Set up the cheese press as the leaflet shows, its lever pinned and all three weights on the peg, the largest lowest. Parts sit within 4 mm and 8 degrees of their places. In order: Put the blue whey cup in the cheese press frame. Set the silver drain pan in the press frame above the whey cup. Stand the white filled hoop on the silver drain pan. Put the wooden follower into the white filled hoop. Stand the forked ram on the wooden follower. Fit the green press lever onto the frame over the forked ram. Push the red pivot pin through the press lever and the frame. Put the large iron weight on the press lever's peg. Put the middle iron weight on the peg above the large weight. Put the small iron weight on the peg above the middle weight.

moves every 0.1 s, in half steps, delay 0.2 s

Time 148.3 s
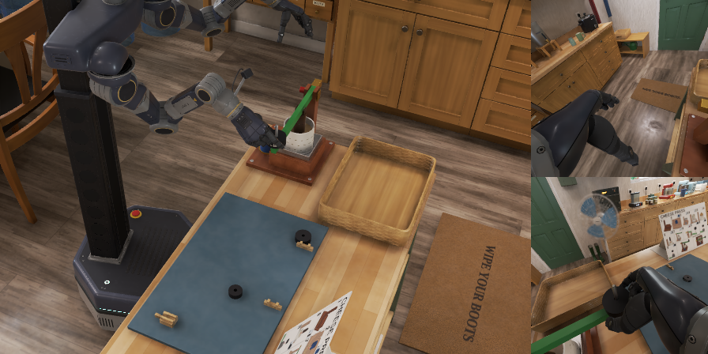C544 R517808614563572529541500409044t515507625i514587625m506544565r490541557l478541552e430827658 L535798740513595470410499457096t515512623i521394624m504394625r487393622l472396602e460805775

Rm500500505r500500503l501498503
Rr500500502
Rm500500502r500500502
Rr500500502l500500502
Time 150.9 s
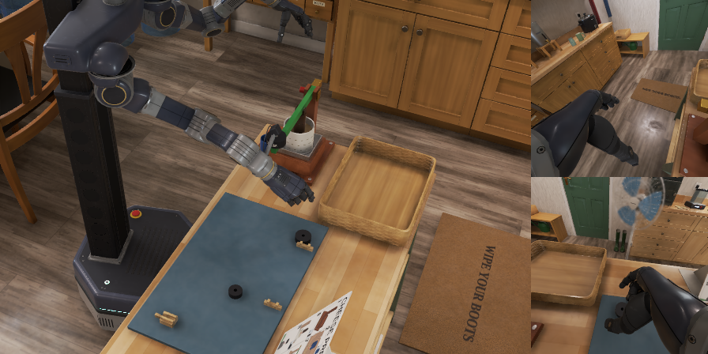C544 R535831576528587540581501441044t515506625i515587625m506544575r490540566l478539559e462814633 L535798740513595470410499457096t515512623i521394624m504394625r487393622l472396602e460806775

R508586458494490502500e495510457
R506572477497494502500e493510473
R503548491
R499522498497500499500
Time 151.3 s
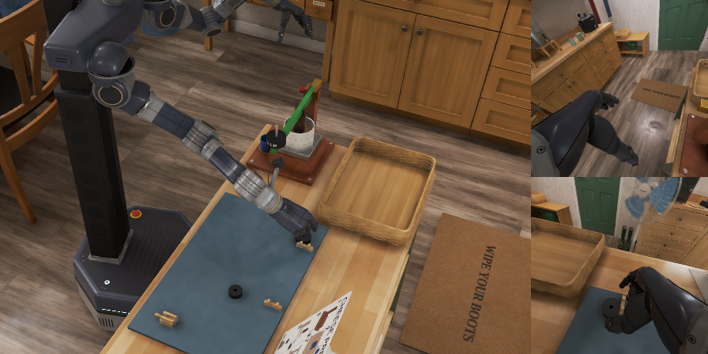C544 R537850566522590539586500450044t515506625i515587625m506544575r490540566l478539559e461816622 L535797739513595470410499457096t515512623i521394624m504394625r487393622l472396602e460805775

hold
hold
hold
hold
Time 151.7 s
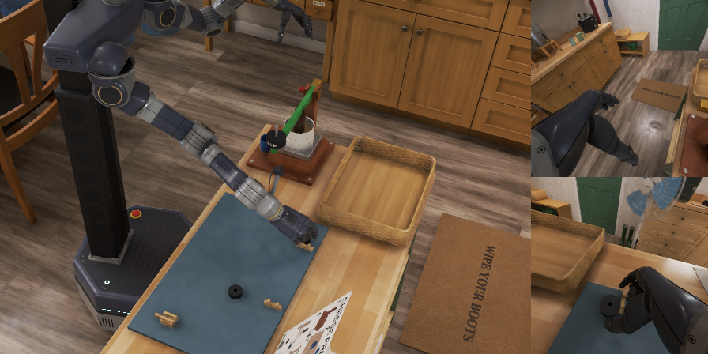C544 R538855566522590538587500450044t515506625i515587625m506544575r490540566l478539559e460818621 L535798740513595470410499457096t515512623i521394624m504394625r487393622l472396602e460805775

R501518504
R504534509502500499500
R505538511
R504532509
R502520506
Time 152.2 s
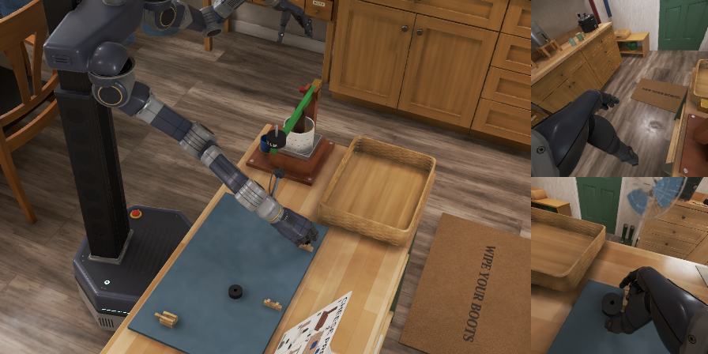C544 R538859567522590538587500450044t515506625i515587625m506544575r490540566l478539559e459819621 L535798740513595470410499457096t515512623i521394624m504394625r487393622l472396602e460805775

hold
hold
hold
hold
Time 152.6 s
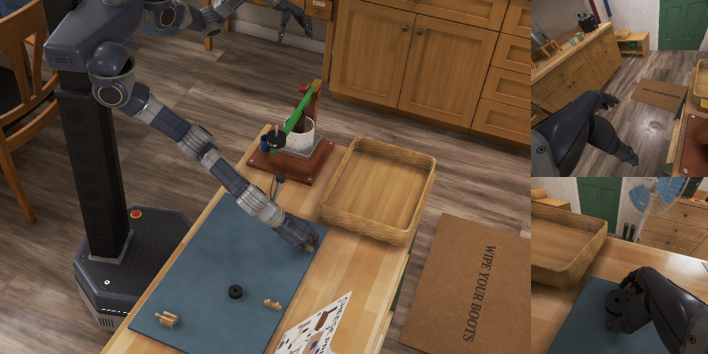C544 R539863568522590538587500450044t515506625i515587625m506544575r490540566l478539559e458820621 L535798740513595470410499457096t515512623i521394624m504394625r487393622l472396602e460805775

Rt500505500i500495500
hold
Ri500495500
Rt500503500i500495500
Rt500503500i500495500
Rt500503500i500495500
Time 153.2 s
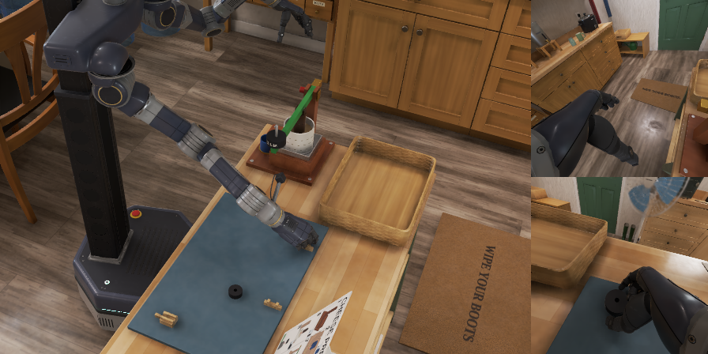C544 R539863568522590538587500450037t515511625i515582625m506544575r490540566l478539559e458820621 L535798740513595470410499457096t515512623i521394624m504394625r487393622l472396602e460805775

Rt500503500i500495500
Rt500504500i500495500
Rt500504500i500499500
Rt500504500i500501500
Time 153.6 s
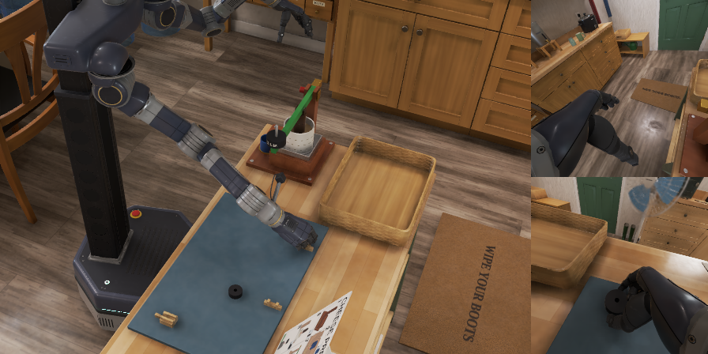C544 R539863568522590538587500450031t515514625i515576625m506544575r490540566l478539559e458820621 L535798740513595470410499457096t515512623i521394624m504394625r487393622l472396602e460805775

Ri500496500
Rt501511498i502487498m500500497r500500498l501500499
Rt501520496i502479495r500500497l501500497
Rt502523495i503477494m500500497r500500497
Rt502524495i503476494m500500497r500500497l501500497
Rm500500497r500500497
R497496499i502477494m500500497r500500497l500500498
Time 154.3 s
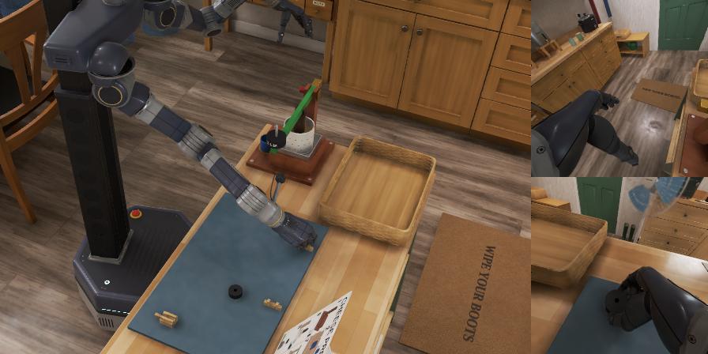C544 R539863568522590538587500450026t515518624i515574625m506544572r490540564l479540557e458820621 L535798740513595470410499457096t515512623i521394624m504394625r487393622l472396602e460805775

R497494499m500500497r500500497l500500498
R497480499
R499456498t502524494m500500497r500501497l500501498
R499442498
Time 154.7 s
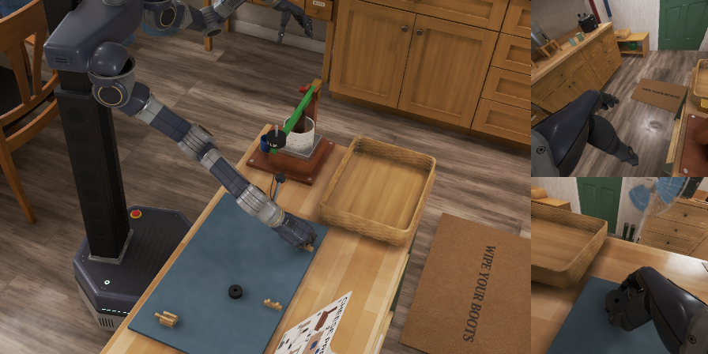C544 R539863568522590538587500450025t515518625i515574625m506544568r490540560l479540554e458820622 L535798740513595470410499457096t515512623i521394624m504394625r487393622l472396602e460805775

R497444499m500500497l500501498
R497458499m500501498r499501499
hold
R499494498
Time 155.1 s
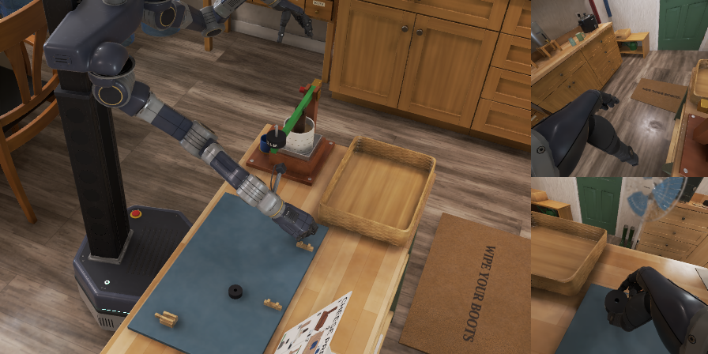C544 R539853568522590538587500450025t515518624i515574625m506544565r490541557l479541552e460818622 L535798740513595470410499457096t515512623i521394624m504394625r487393622l472396602e460805775

Rm500501499r500501499l500501500e506492501
hold
hold
hold
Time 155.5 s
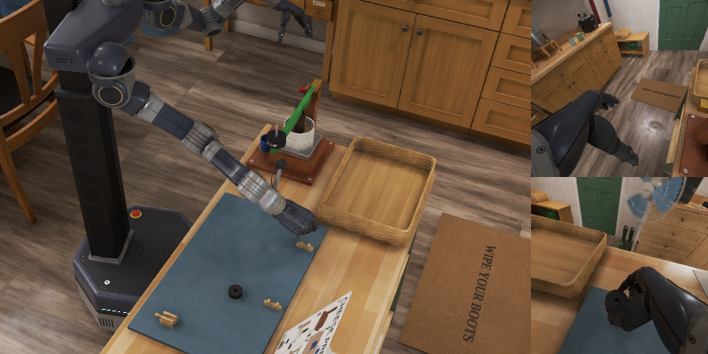C544 R539851568522590538587500450026t515518624i515574625m506545563r490541557l478541551e461817622 L535798739513595470410499457096t515512623i521394624m504394625r487393622l472396602e460805775

R499472516500510500500
R500444532500520500500
R503420547500526500500
R502408552501530502500
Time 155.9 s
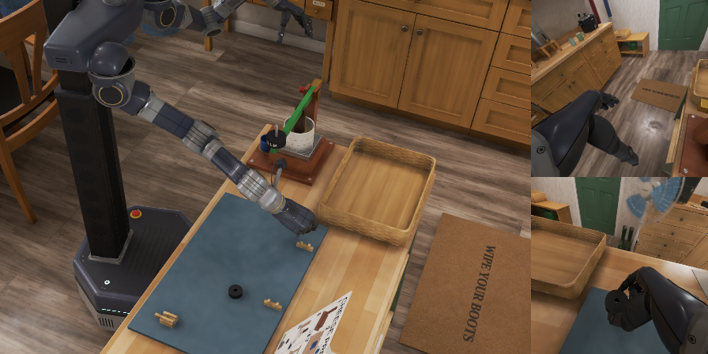C544 R539849569523590538585500448026t515518624i515574625m506545562r490542556l478542551e461817624 L535798739513595470410499457096t515512623i521394624m504394625r487393622l472396602e460805775

R497402556501534502500e502474567
R492402555502534499500e502470567
R486402554502534499500
R480402553501534502500
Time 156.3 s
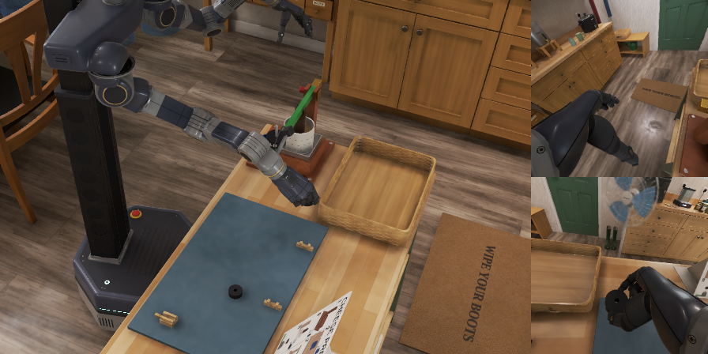C544 R540830580531590532571501430026t515518624i515574625m506545562r490542556l478542551e461814638 L535798740513595470410499457096t515512623i521394624m504394625r487393622l472396602e460805775

R475402552501534502500
R471404549500532500500
R467404550500532500500
R463406548501532502500
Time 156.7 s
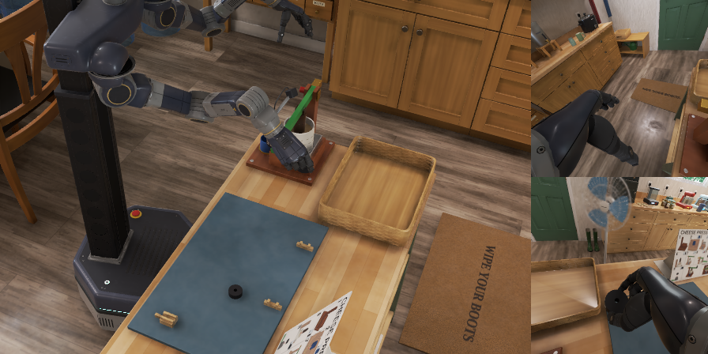C544 R537809592538589524551501414026t515518624i515574625m506545562r490542556l478542551e460807650 L535798740513595470410499457096t515512623i521394624m504394625r487393622l472396602e460805775

R454418549501534502500e494458543
R449434553501536502500
R443458554500536500500
R441486548500536500500
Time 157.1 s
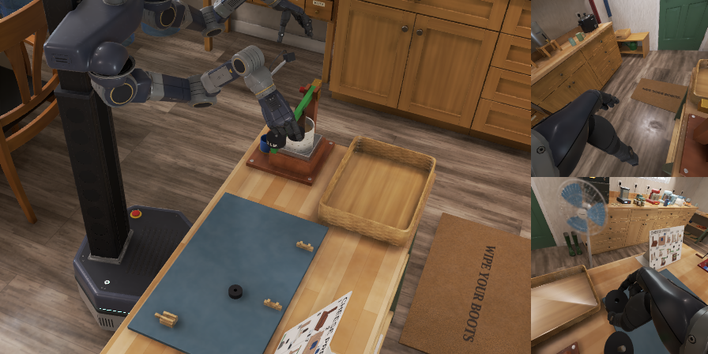C544 R529790602543589514527502404026t515518624i515574625m506545562r490542556l478542551e459799660 L535798740513595470410499457096t515512623i521394624m504394625r487393622l472396602e460805775

R455516534501526502500
R475534517501514502500
R489528505
hold
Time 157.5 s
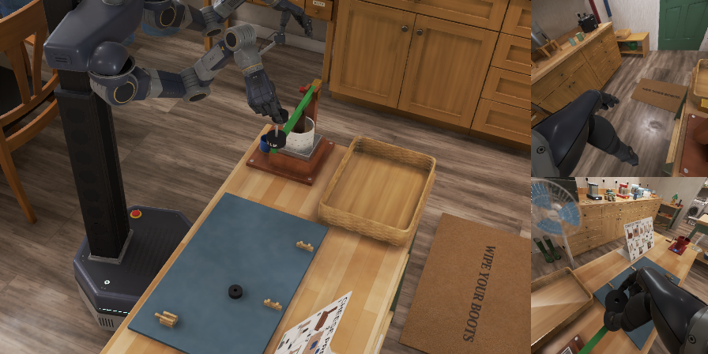C544 R518786613546589503503502400026t515518624i515574625m506545562r490542556l478542551e452800666 L535798740513595470410499457096t515512623i521394624m504394625r487393622l472396602e460805775

R496498498500500500500
hold
hold
hold
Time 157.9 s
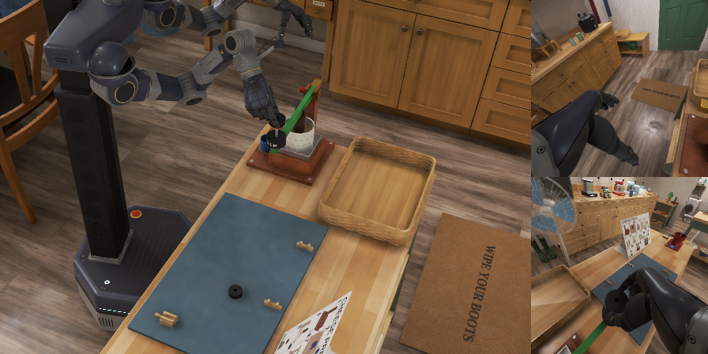C544 R517790613545589502501502400026t515518624i515574625m506545562r490542556l478542551e450803666 L535798740513595470410499457096t515512623i521394624m504394625r487393622l472396602e460805775

hold
R497502499
R497504499
R497504499
R496504498
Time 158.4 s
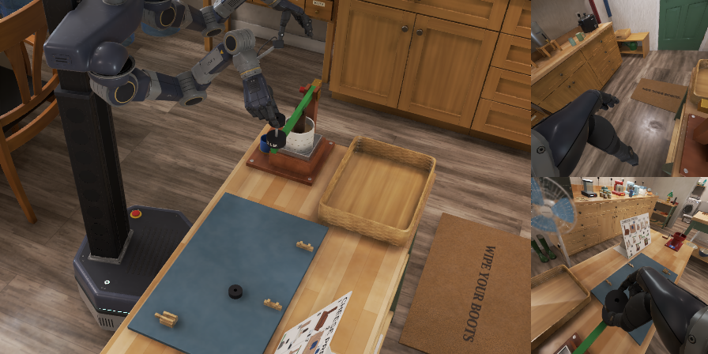C544 R517790613545589502501502400026t515518624i515574625m506545562r490542556l478542551e450804666 L535798740513595470410499457096t515512623i521394624m504394625r487393622l472396602e460805775

R496506498
R497508499
R497516499
R497524499t501523495i503476494r500501499
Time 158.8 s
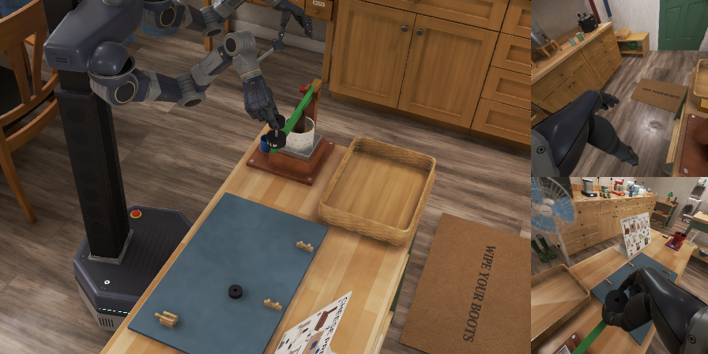C544 R517792614545589502501502400026t515518624i515574625m506545562r490542556l478542551e449805666 L535798740513595470410499457096t515512623i521394624m504394625r487393622l472396602e460805775

R497530499
R496530498
R496526498
R496520498
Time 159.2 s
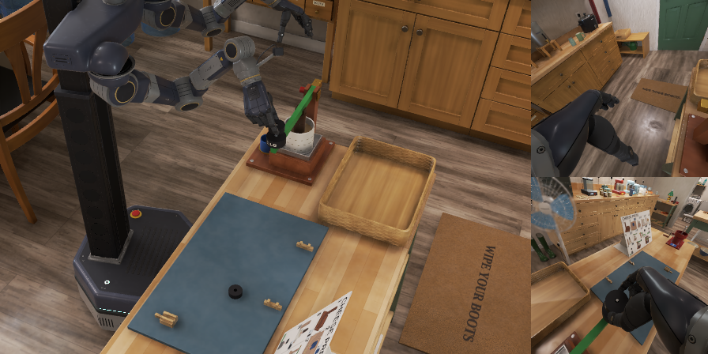C544 R517797614545589502501502400026t515518624i514574625m506545562r490543556l478542551e447809665 L535798740513595470410499457096t515512623i521394624m504394625r487393622l472396602e460805775

R496510498
hold
R499498498
hold
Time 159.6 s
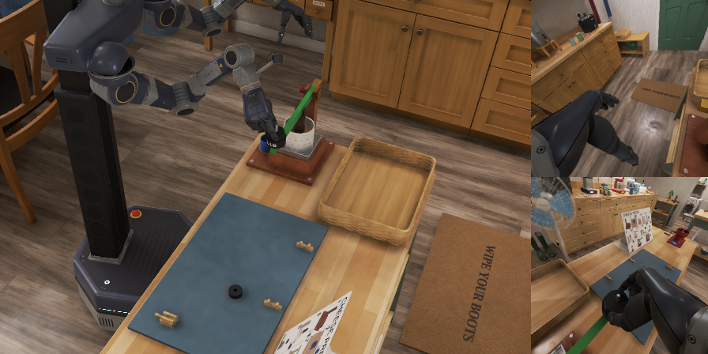C544 R517802614545589502501502400026t514518624i514574625m506545562r490543556l478542551e444812664 L535798740513595470410499457096t515512623i521394624m504394625r487393622l472396602e460805775

hold
R496498498
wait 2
Rt501518496i503482496
Rt500506499i501494499
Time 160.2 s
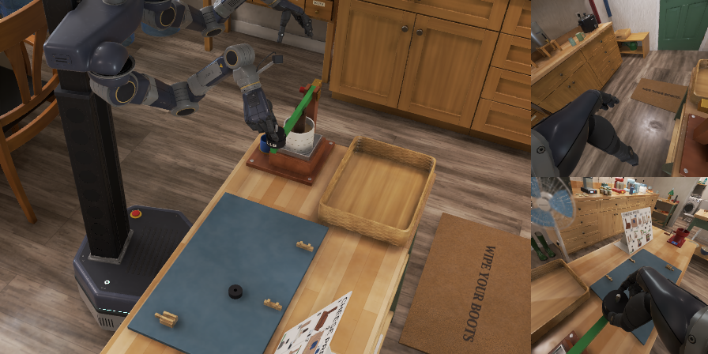C544 R517802614545589502501502400026t514518624i514574625m506545562r490543556l478542551e444812664 L535798740513595470410499457096t515512623i521394624m504394625r487393622l472396602e460805775

Rt500499500i500501500
Rt500498500i499502500
Rt500497500i499503500
Rt500496500i500504500
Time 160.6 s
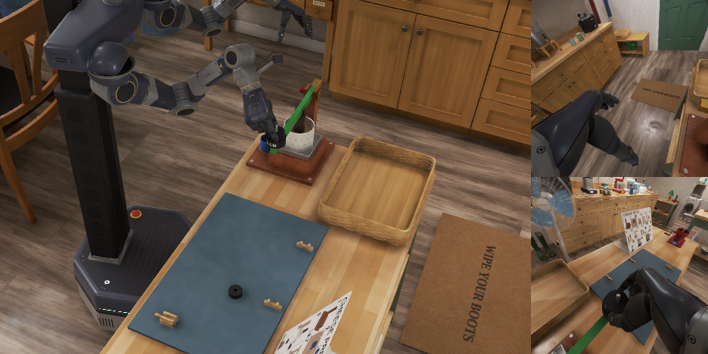C544 R517802614545589502501502400028t514517624i515575625m506545562r490543556l478542551e444812664 L535798740513595470410499457096t515512623i521394624m504394625r487393622l472396602e460805775

Rt501493500i501508500m500499505r500498504l501498502
Rm500499506r500499504l500499502
Rt501497500m500500506r500498507l500498505
Rm500500506l500500504
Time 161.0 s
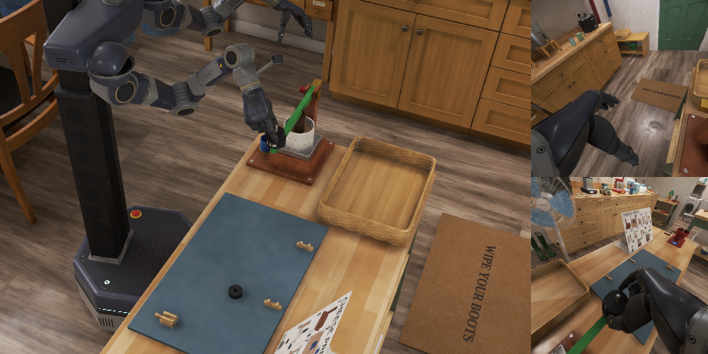C544 R517802614545589502501502400037t515511624i515582625m506545565r490541558l478541552e444812664 L535798740513595470410499457096t515512623i521394624m504394625r487393622l472396602e460805775

Rm500499505r500500504l500499502
Rm500499504r500500502l500500502
Rr500500502
Rr500500502l501500502
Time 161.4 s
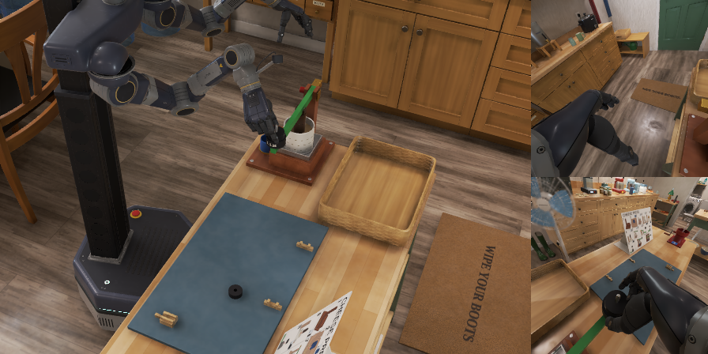C544 R517802614545589502501502400040t515509624i515584625m506544573r490541564l478540556e444812664 L535798740513595470410499457096t515512623i521394624m504394625r487393622l472396602e460805775

hold
R496496498r500500501l501499502
R489474498t500505500i500494500r500500499l500500501e505484511
R482450495499502498500t500502500i500498500r500499500l500500501
R479434483499506498500t500506500i500494500r500500499l500500499
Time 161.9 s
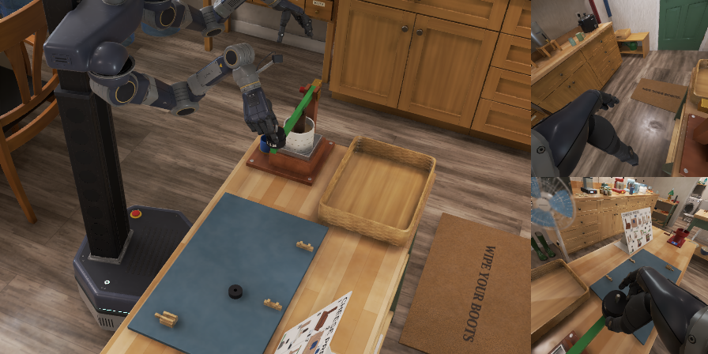C544 R517801613545589502501502400040t515509624i515584625m506544574r490540566l479539559e445812664 L535798740513595470410499457096t515512623i521394624m504394625r487393622l472396602e460805775

R479432463501512497500t500499500i500502500r500500501l501500500
R487452436499522496500t500499500i500502500
R494480414498528494500l500500501
R494518411498530494500
